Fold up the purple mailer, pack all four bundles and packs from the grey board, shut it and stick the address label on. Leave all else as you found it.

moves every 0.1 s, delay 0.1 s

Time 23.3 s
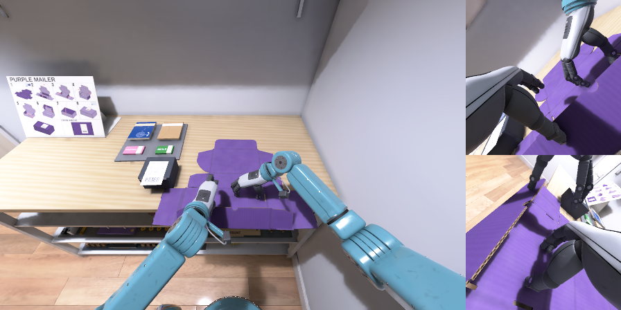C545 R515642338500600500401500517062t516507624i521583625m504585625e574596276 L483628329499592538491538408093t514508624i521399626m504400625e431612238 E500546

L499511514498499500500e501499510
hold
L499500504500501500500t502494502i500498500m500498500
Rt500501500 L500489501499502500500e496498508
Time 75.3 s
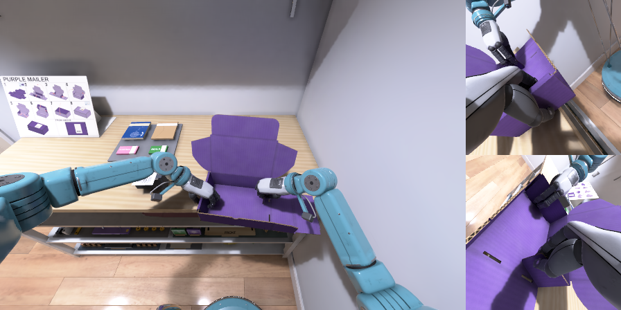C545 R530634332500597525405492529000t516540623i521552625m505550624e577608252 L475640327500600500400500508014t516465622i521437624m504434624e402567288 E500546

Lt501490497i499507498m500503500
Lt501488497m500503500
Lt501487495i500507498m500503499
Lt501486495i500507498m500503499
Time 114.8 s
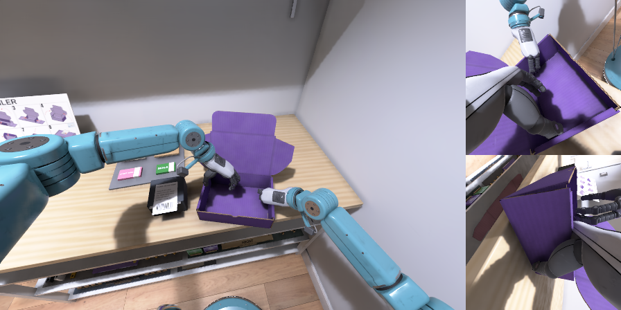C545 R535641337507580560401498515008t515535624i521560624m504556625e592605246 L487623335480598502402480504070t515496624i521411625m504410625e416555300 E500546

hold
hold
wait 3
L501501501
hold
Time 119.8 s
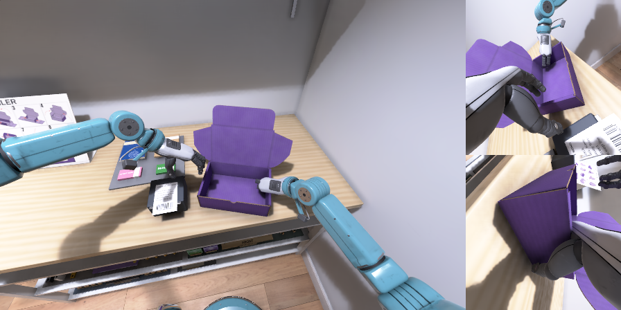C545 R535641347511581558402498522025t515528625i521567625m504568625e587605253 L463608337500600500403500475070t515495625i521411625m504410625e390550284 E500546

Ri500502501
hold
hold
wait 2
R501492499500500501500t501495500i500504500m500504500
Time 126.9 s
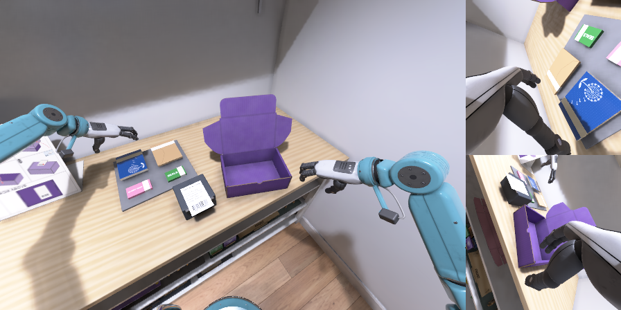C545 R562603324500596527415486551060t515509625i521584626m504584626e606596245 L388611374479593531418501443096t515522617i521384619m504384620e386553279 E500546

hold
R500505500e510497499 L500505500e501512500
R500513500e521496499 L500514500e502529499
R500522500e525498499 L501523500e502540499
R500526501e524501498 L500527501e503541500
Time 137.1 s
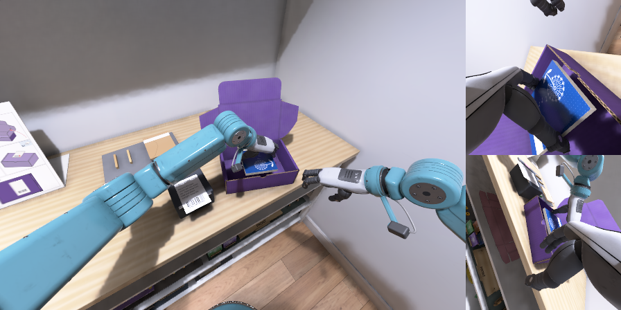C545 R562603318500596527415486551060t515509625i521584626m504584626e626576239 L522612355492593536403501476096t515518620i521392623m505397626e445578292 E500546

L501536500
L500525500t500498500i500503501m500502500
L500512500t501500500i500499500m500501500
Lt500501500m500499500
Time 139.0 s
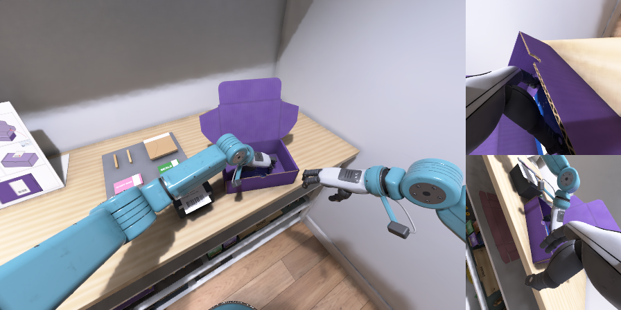C545 R562603318500596527415486551060t515509625i521584626m504584626e626576239 L522625355492593537403501476096t515520618i521387621m505386621e447582290 E500546

L499455500i500498498m500499500
L496445500t499503498i500493495m499497498
L489450498500499500500i500493495
L473464496500498500500t500502498i500493495e474490506
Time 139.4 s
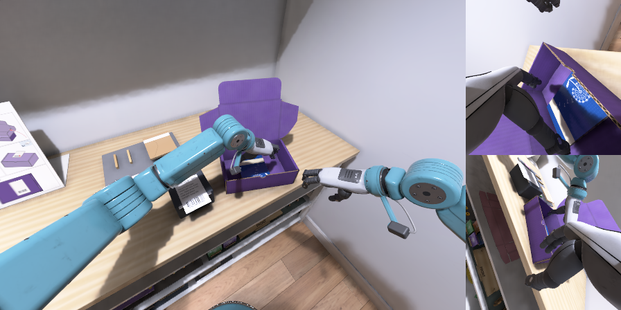C545 R562603318500596527415486551060t515509625i521584626m504584626e625576239 L520605355492593537403501476096t514522617i521385620m504384619e443576294 E500546

L456480495500496500500t501501500
L446490494499495500500i500496497
L445493494499495500500
L445493494499495500500
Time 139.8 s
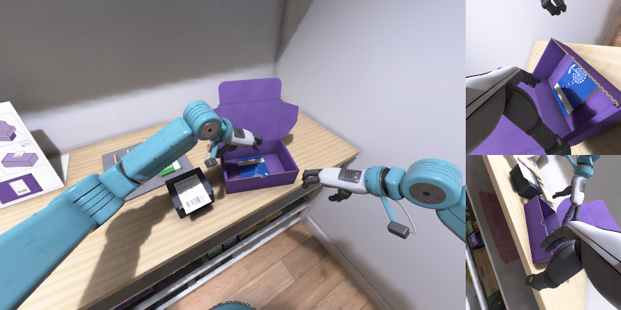C545 R562603318500596527415486551060t515509625i521584626m504584626e626576239 L500598352490593536405502470096t515523617i521384620m504383619e425576291 E500546

L445493494500495501500
L445494493500495501500
L445494494499495500500
L445495496499495500500
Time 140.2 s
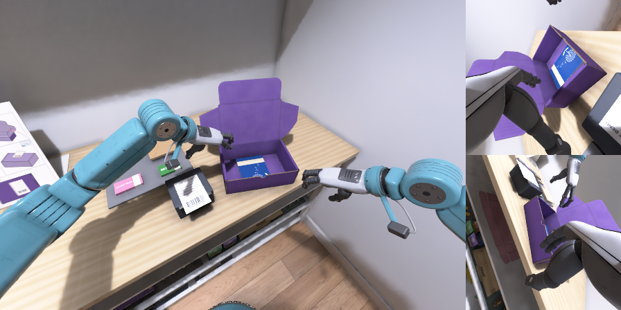C545 R562603318500596527415486551060t515509625i521584626m504584626e626576239 L476595349487593536407501463096t515523617i521384620m504383619e407576284 E500546

L446496501499495500500
L450502512500495500500
L455509524500494501500
L460514533500494501500
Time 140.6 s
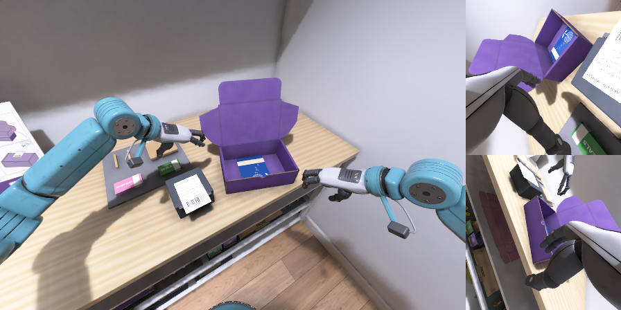C545 R563603318500596527415486551060t515509625i521584626m504584626e626576239 L455596354484593534410501456096t515523617i521384620m504383619e396573277 E500546

L463516538500495500500
L464517539500495500500
L465517539500495500500
L465517539501495500500
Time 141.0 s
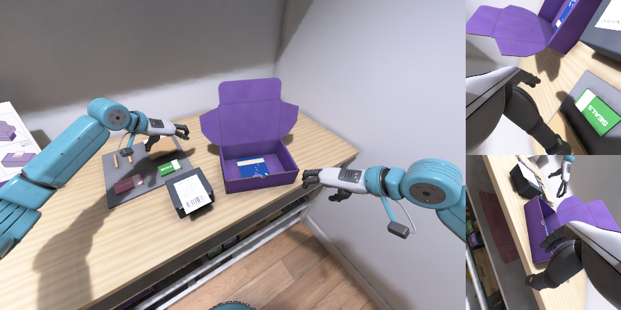C545 R562603318500596527415486551060t515509625i521584626m504584626e626576239 L439603370482593532414501450096t515523617i521384620m504383619e398572280 E500546

L465517539501495501500
L466516539501495501500
L468515537500496501500
L480510524500497500500
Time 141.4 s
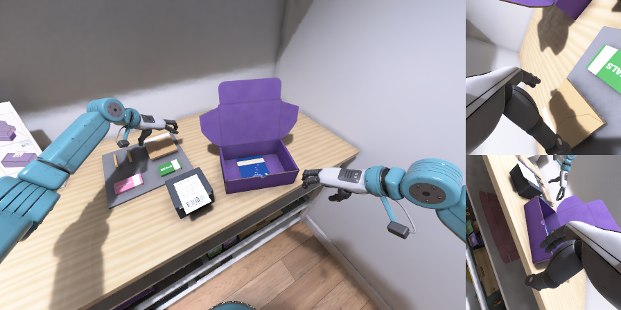C545 R562603318500596527415486551060t515509625i521584626m504584626e626576239 L424610386480593531417501444096t515523617i521384620m504383619e407567289 E500546

L493504509
hold
L500499500501500501500
hold
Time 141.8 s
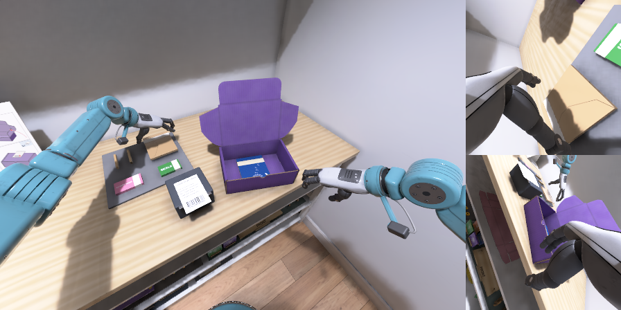C545 R562603318500596527415486551060t515509625i521584626m504584626e626576239 L422611388480593531418501443096t515523617i521384620m504383619e409566291 E500546

hold
hold
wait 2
L500516500
L500531500
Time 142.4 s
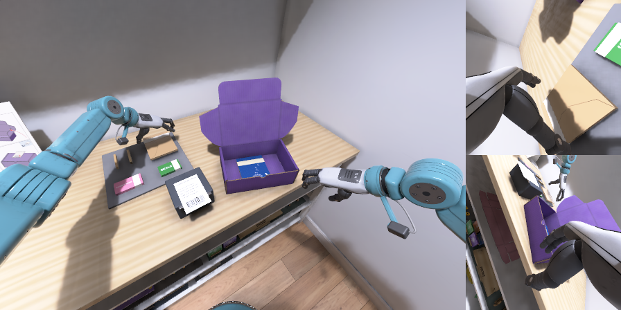C545 R562603318500596527415486551060t515509625i521584626m504584626e625576239 L422613388480593531418501443096t515523617i521384620m504383619e410566291 E500546

L500533499
L501523500
L500512500
hold
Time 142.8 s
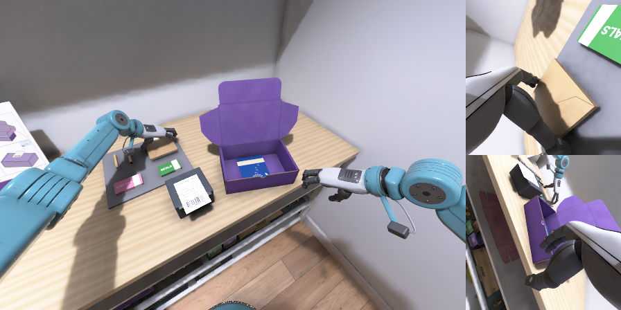C545 R562603318500596527415486551060t515509625i521584626m504584626e625576239 L422623388480593531418501443096t515523617i521384620m504383619e413569291 E500546

Li501496496
Lt500498501i501506503m500502502
Lt500494503i500510505m500504503
Li500506503m500505503
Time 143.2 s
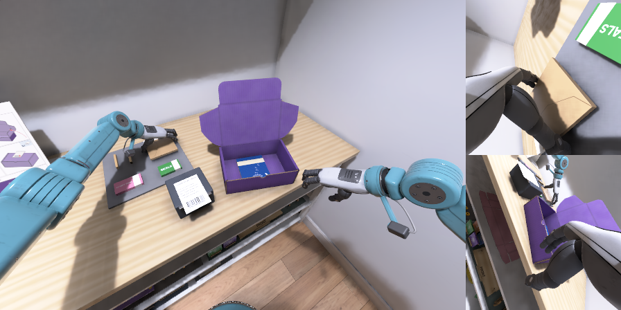C545 R562603318500596527415486551060t515509625i521584626m504584626e626576239 L422623388480593531418501443096t515521618i521387621m504385620e413569291 E500546

Lt500498501m500505503
Lt500502499m500505503
Lm500505503
Lm500505502
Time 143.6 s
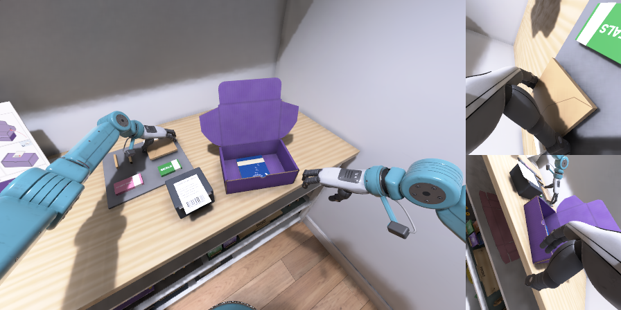C545 R562603318500596527415486551060t515509625i521584626m504584626e625576239 L422623388479593531418501443096t515522618i521389622m504391624e413569291 E500546

Lm500505501
Lm500505500
Lm500505500
Lt500493503i500505502m500501501
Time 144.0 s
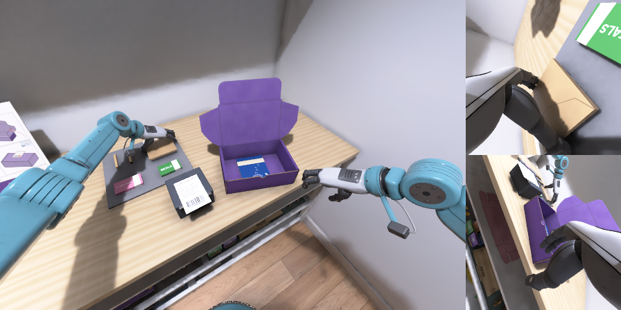C545 R562603318500596527415486551060t515509625i521584626m504584626e626576239 L422623388479593531418501443096t515523618i521389622m504396625e413569291 E500546

Lt500489504i500507503m500501501
Lt500491503i500506502
Lt500495502m500505501
Lt499496501
hold
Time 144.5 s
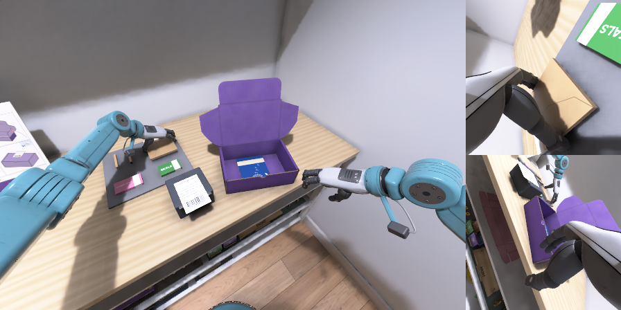C545 R562603318500596527415486551060t515509625i521584626m504584626e625576239 L422623388479593531418501443096t515518620i521391622m504394625e413569291 E500546

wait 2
L501481499
L504463496
L512460484500502500500
L523470471500504500500
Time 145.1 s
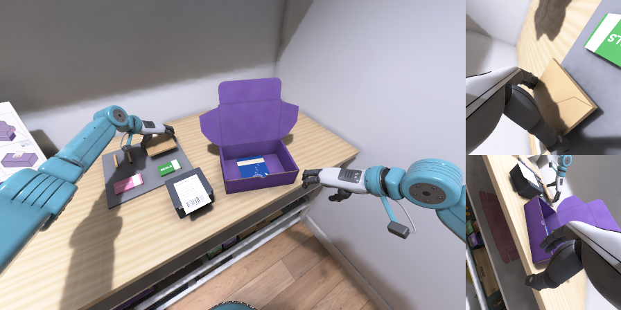C545 R562603318500596527415486551060t515509625i521584626m504584626e626576239 L424613387479593532418501443096t515518620i521391622m504394626e407569288 E500546

L529478462500505500500e472508477
L532482459500505500500
L533485457499505499500
L534485457499505499500t499497501i500506502
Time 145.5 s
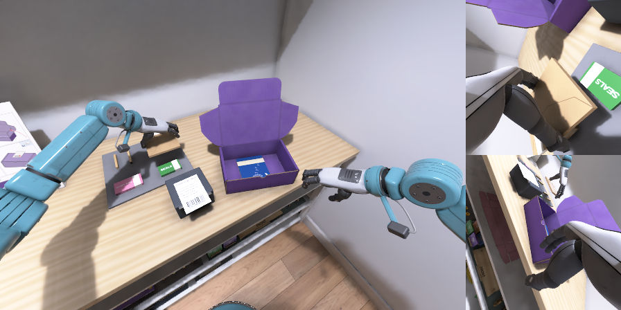C545 R563603318500596527415486551060t515509625i521584626m504584626e626576239 L436604371481592533414501449096t515518620i521391622m504394626e397572279 E500546

L534485457499505499500
L533485458499505500500
L533484458499505500500
L534484458500505499500
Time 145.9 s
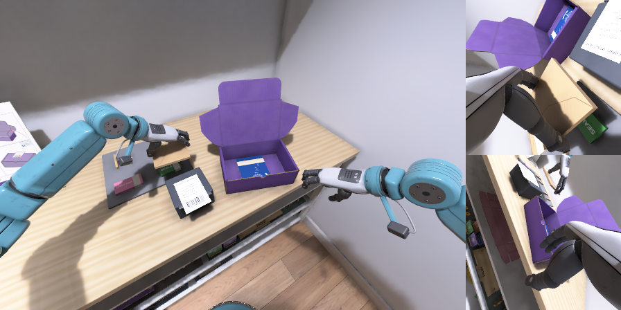C545 R562603318500596527415486551060t515509625i521584626m504584626e626576239 L450598353483592534411501455096t515518620i521392623m504394626e393573274 E500546

L537486461500506499500
L541489468499506500500
L547496485499505500500
L552502503499505500500
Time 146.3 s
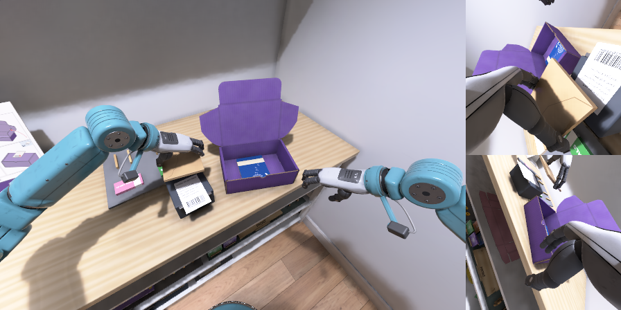C545 R563603318500596527415486551060t515509625i521584626m504584626e626576239 L467592338486592536407501462096t515518620i521392623m504394626e399575278 E500546

L553507513499505499500
L552508517500504499500
L552509518501504500500
L552509518501504500500
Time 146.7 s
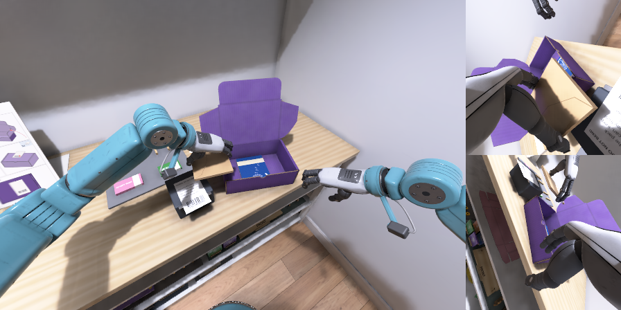C545 R562603318501596527415486551060t515509625i521584626m504584626e626576239 L489595344489593535405501468096t515518620i521392623m504394626e417577288 E500546

L553509518500504499500
L552509519500504499500
L552509519501504500500
L548508517501504500500
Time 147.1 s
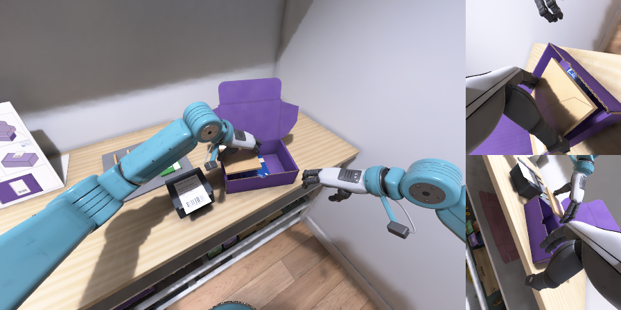C545 R562603318501596527415486551060t515509625i521584626m504584626e625576239 L511599351491593535404500474096t515518620i521392623m504394626e437575294 E500546

L531505510
L511502504501501499500
hold
hold
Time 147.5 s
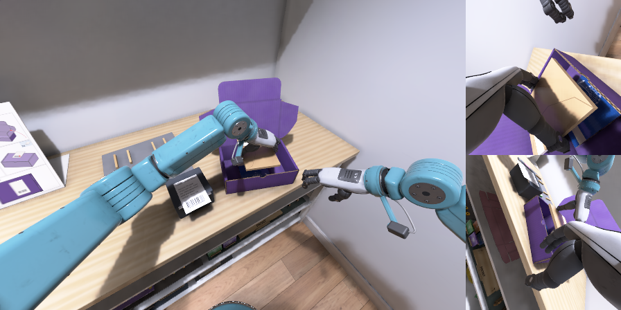C545 R562603318500596527415486551060t515509625i521584626m504584626e625576239 L522601355492593536403500476096t515518620i521392623m504394626e445573295 E500546

L500512501
L500525501
L499534500
L500535500
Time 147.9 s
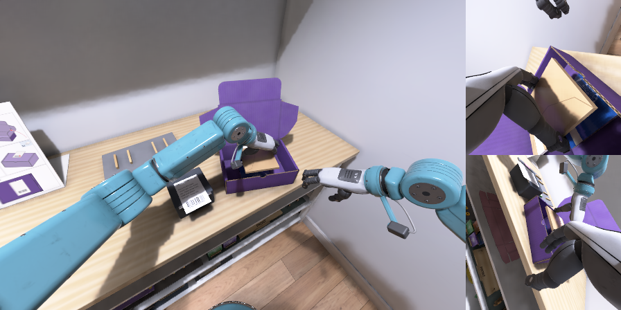C545 R562603318500596527415486551060t515509625i521584626m504584626e625576239 L522608355492593536403501476096t515518620i521392623m504394626e445576293 E500546

L500534500
L500531500
L500524500
L500516500t500497501i500504502m500504501
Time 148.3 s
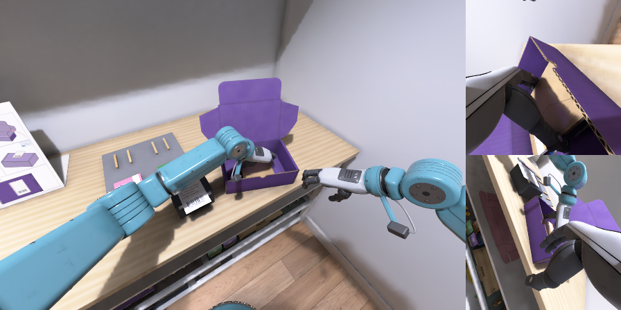C545 R562603318500596527415486551060t515509625i521584626m504584626e625576239 L522622355492593536403501476096t515518620i521392623m504394626e446581290 E500546

L500507500t500499500i500501500m500501500
Lt500501500i500500499m500499500
Lt500501499i500500499m500498499
Lt500502499i500498499m500498499
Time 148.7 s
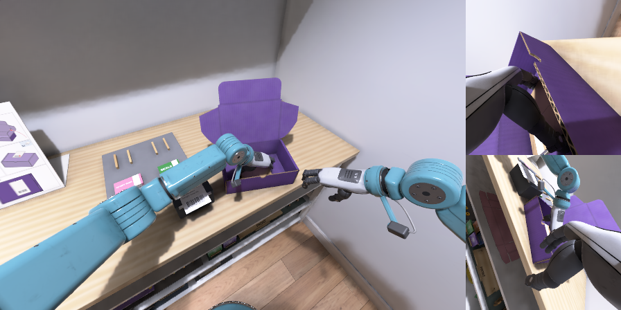C545 R562603318500596527415486551060t515509625i521584626m504584626e625576239 L522625355492593537403501477096t515520619i521391622m504393625e446582290 E500546

Lt500502498i500497499m500498498
Lt497503498i500495498m500494497
Lt500501499i500496498m500493496
Li500497498
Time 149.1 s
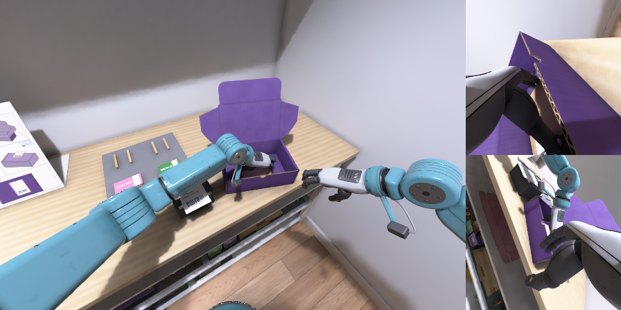C545 R562603318500596527415486551060t515509625i521584626m504584626e625576239 L522625355492593537403501476096t514523617i521386620m504387622e446582290 E500546

Lm500497498
hold
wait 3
L500478500
L499456500t500498502i500503502m500503502
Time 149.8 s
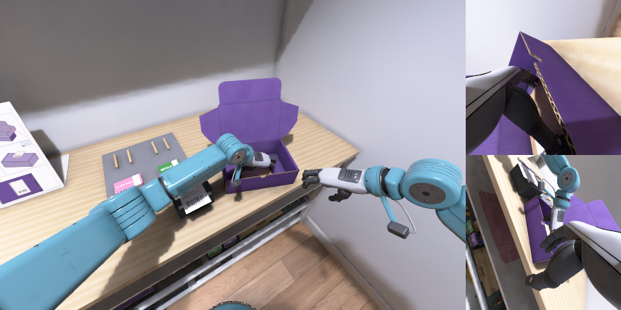C545 R562603318500596527415486551060t515509625i521584626m504584626e625576239 L522624355492593536403501476096t516522617i521385619m504384620e446581290 E500546

L497446500t500495503i500505503m500506503
L492451498i500505503
L475466496499498500500i500506503m500505503
L457483494498496499500t500495503i500505503m500504503e461499499
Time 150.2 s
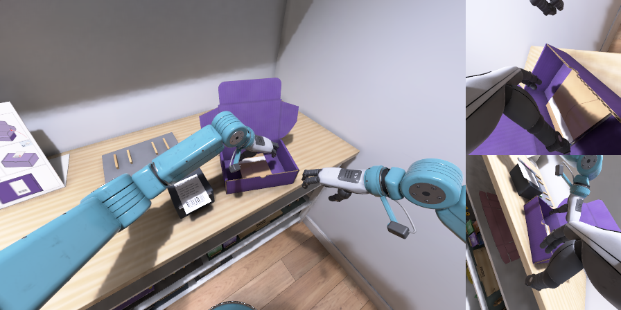C545 R562603318500596527415486551060t515509625i521584626m504584626e625576239 L519603355492593537403501476096t515518620i521390622m504390623e440575294 E500546

L448493493497496499500i500503502m500503502
L446497492497496499500t500497501m500502500
L446499492497496499500t500498501
L446498492497495499500
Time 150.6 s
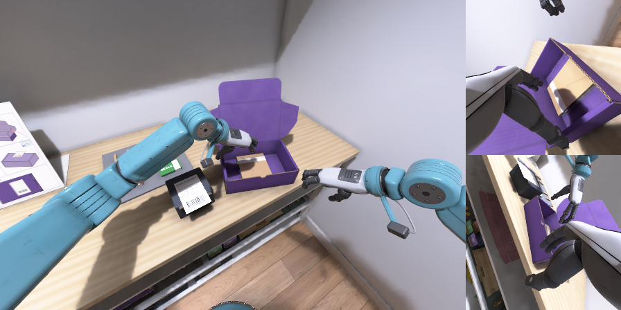C545 R562603318500596527415486551060t515509625i521584626m504584626e625576239 L498600351492594533405502470096t515514622i521393624m504393625e421577290 E500546

L446498492497495500500
L446498492497496500500
L447498493497496499500
L447498492497496499500
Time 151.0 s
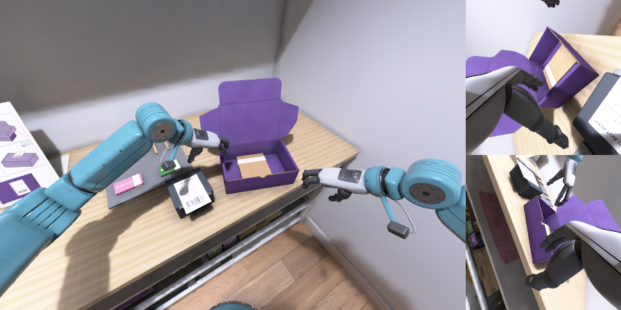C545 R562603318500596527415486551060t515509625i521584626m504584626e625576239 L475599348491595530407502464096t515513623i521393624m504393625e404576281 E500546

L447500492498496499500
L447502493498496499500
L447507494497496500500
L447511495497495500500
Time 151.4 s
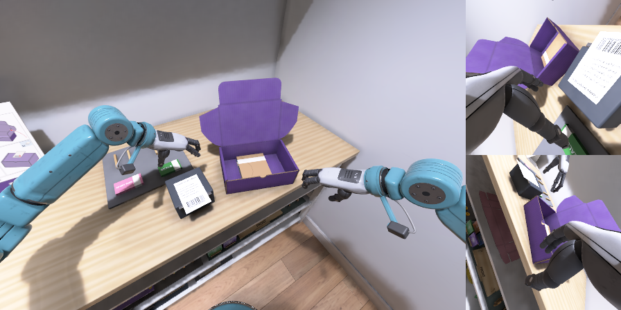C545 R562603318500596527415486551060t515509625i521584626m504584626e625576239 L452599344491596526409503459096t515513623i521393624m504393625e389573270 E500546

L448514494498495499500
L449515494498496499500
L449515495497496499500
L448515495497496500500
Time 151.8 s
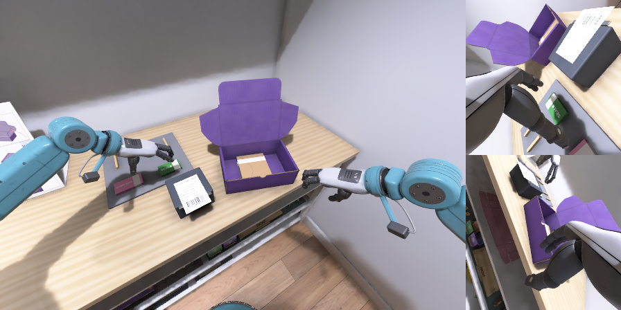C545 R562603318500596527415486551060t515509625i521584626m504584626e626576239 L430605342491597522412502453096t515513623i521393624m504393625e380569258 E500546

L448515495498495500500
L452514495498496499500
L470509496
L489503499500499500500
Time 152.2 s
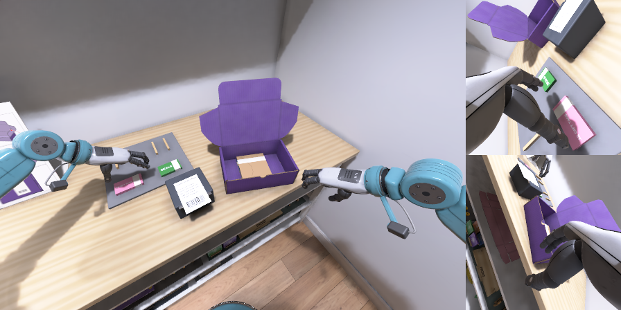C545 R562603318500596527415486551060t515509625i521584626m504584626e626576239 L410611339491598519415502448096t515513623i521394624m504393625e375566251 E500546

L499500500500499501500
hold
hold
L501516500500501500500
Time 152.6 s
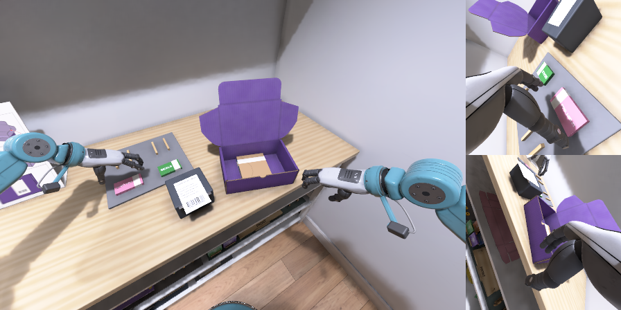C545 R562603318500596527415486551060t515509625i521584626m504584626e625576239 L409611339490598518415501447096t515513623i521394624m504393625e375566251 E500546

L501531500
L501533500
L500523500
L500512499
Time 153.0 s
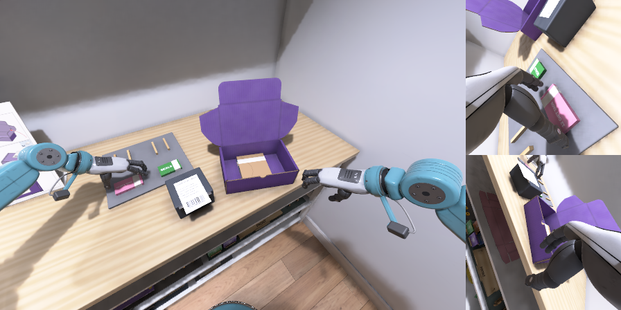C545 R562603318500596527415486551060t515509625i521584626m504584626e626576239 L409622339490598518415501448096t515513623i521394624m504393625e377571251 E500546

hold
L500500500
Lt500497501i500503501m500501501
Lt500495502i500505502m500504501
hold
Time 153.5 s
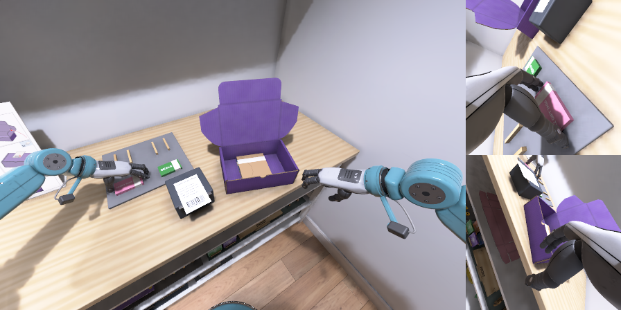C545 R562603318500596527415486551060t515509625i521584626m504584626e625576239 L409624339490598518415501448096t515512623i521395624m504394625e377571251 E500546

Lt500495501m500505500
Lt500494501i500504500m500504500
Lt500494500i500503500m500504500
Lt500494500m500505500
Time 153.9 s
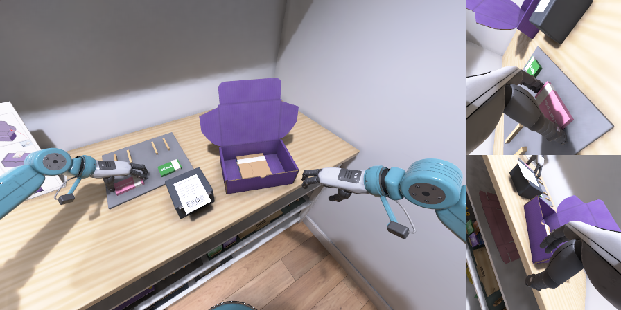C545 R562603318500596527415486551060t515509625i521584626m504584626e625576239 L409623339490598519415501448092t515507624i521400626m504400625e377571251 E500546

Lt500500501i500495499m500505500
Lm500505500
Lt500496501m500499500
Lt500490501i501500500m500499500
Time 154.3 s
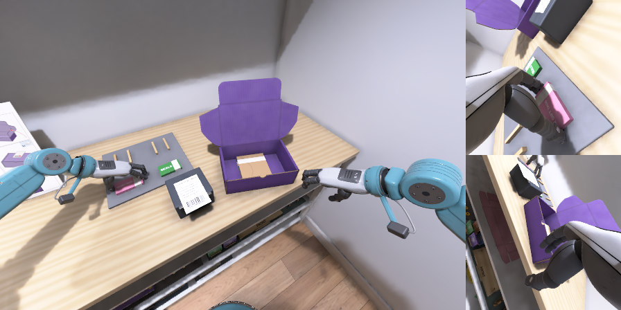C545 R562603318500596527415486551060t515509625i521584626m504584626e625576239 L409623339490598519415502448091t515507624i521399626m504404625e377571251 E500546

Lt501489501i500503501m500501500
Lt501491501m500503500
Lt501493501m500504500
hold
hold
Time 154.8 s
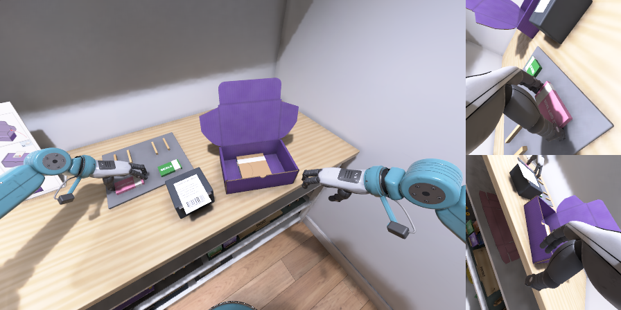C545 R562603318500596527415486551060t515509625i521584626m504584626e625576239 L409623339490598518415501448088t514504624i521400626m504402625e377571251 E500546

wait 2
L501482501
L505464501
L516455504501503500500
L529459506500505500500
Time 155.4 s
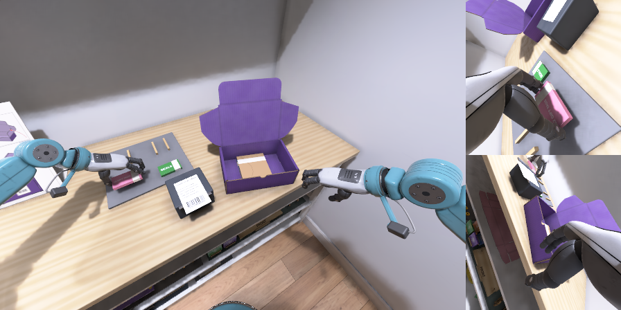C545 R562603318500596527415486551060t515509625i521584626m504584626e626576239 L412611340490598519414501449087t515503624i521400626m504402625e376567252 E500546

L539464509500507500500
L545470509500507500500
L549479510500506499500
L553488511500506499500
